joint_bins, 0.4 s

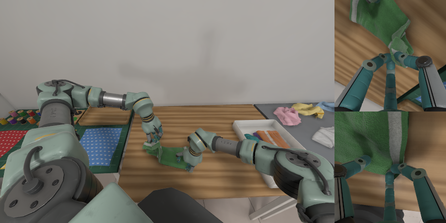R joints 80 -12 -114 72 -111 69 -33, 424 173 797, -2 13 -99, 18 -98 -13, 31, tips 0 -49 146, 10 4 146, -10 4 146. L joints 91 77 -106 123 -122 77 -143, 398 357 913, 16 -14 -98, -97 -19 -13, 2, tips 0 17 147, 4 -1 148, -6 -2 149. Torso joints 396. Base. Head 37 39. Camera 93 56 1441, 62 47 -63, 61 -80 0

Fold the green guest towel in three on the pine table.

132 116 120 118 129 142 124 57 128 128 128 128 128 128 128 128 128 127 127 128 128 127 127 129 34 128 128 128 128 128 128 128 128 128 128 128 128 128 128 128
